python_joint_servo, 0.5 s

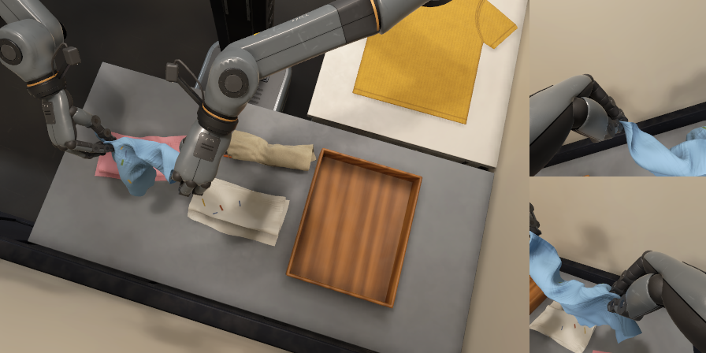R joints 107 66 -117 116 50 -18 112, 604 -23 406, -4 54 -84, 100 8 0, 0, tips 16 36 124, 24 53 125, 6 51 126, -13 48 121. L joints 84 85 -84 124 48 -44 95, 631 159 471, 25 -33 -91, -97 -14 -22, 0, tips 12 -44 122, 23 -47 124, 6 -52 126, -13 -48 121. Torso joints 819. Base. Camera 721 349 1165, -19 -6 -98, -30 95 0
right.servo_j([1.873, 1.159, -2.040, 2.031, 0.881, -0.320, 1.952])
right.gripper.move(0.000)
right.move_thumb(0.016, 0.036, 0.124)
right.move_index(0.024, 0.053, 0.125)
right.move_middle(0.006, 0.051, 0.126)
right.move_ring(-0.013, 0.048, 0.121)
left.servo_j([1.467, 1.483, -1.471, 2.162, 0.837, -0.776, 1.656])
left.gripper.move(0.000)
left.move_thumb(0.012, -0.044, 0.122)
left.move_index(0.023, -0.047, 0.124)
left.move_middle(0.006, -0.052, 0.126)
left.move_ring(-0.013, -0.048, 0.121)
torso.move(0.819)
base.move(0.000, 0.000, 0.000)

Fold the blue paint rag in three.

right.servo_j([1.569, 1.190, -1.829, 2.026, 0.562, -0.360, 2.191])
right.move_thumb(0.020, 0.066, 0.112)
right.move_index(0.023, 0.037, 0.118)
right.move_middle(0.006, 0.040, 0.121)
left.servo_j([1.630, 1.276, -1.507, 2.072, 0.865, -1.134, 1.496])
left.move_thumb(0.021, -0.067, 0.112)
left.move_index(0.023, -0.033, 0.117)
left.move_middle(0.006, -0.041, 0.121)
torso.move(0.820)
